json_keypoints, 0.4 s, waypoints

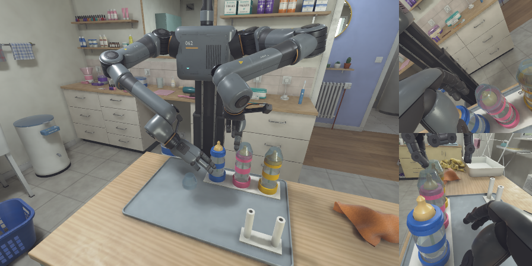R 467 62 121, -46 31 -83, 57 82 -1, 92, tips 17 -8 123, 29 101 125, 6 101 124, -13 40 66. L 464 188 235, 0 1 -100, 100 3 0, 72, tips 17 -2 123, 28 -91 125, 6 -91 124, -13 -40 66. Camera 1073 185 550, -88 -19 -44, -21 98 0
{"right": {"points": [521.8, 25.1, 221.5, 434.6, 16.0, 122.0, 498.8, 108.3, 120.9], "thumb": [17.1, -8.0, 123.2], "index": [28.5, 100.6, 124.6], "middle": [5.6, 101.4, 124.4], "ring": [-13.1, 40.1, 66.3]}, "left": {"points": [464.2, 186.8, 355.3, 510.2, 189.7, 235.2, 417.9, 186.7, 235.3], "thumb": [17.5, -2.3, 123.4], "index": [27.6, -91.2, 125.0], "middle": [5.6, -91.2, 124.3], "ring": [-13.1, -40.2, 66.3]}}

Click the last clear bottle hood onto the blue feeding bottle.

{"right": {"points": [505.1, 18.8, 228.2, 435.0, -0.3, 117.4, 501.5, 90.3, 116.8], "thumb": [17.1, -7.8, 123.3], "index": [28.1, 100.4, 124.7], "middle": [5.6, 101.5, 124.1], "ring": [-13.1, 40.3, 66.7]}, "left": {"points": [487.6, 219.9, 358.2, 531.0, 237.2, 238.4, 444.6, 204.0, 238.1], "thumb": [17.3, -2.3, 123.4], "index": [27.8, -91.4, 124.9], "middle": [5.6, -91.1, 124.3], "ring": [-13.2, -39.9, 66.3]}}
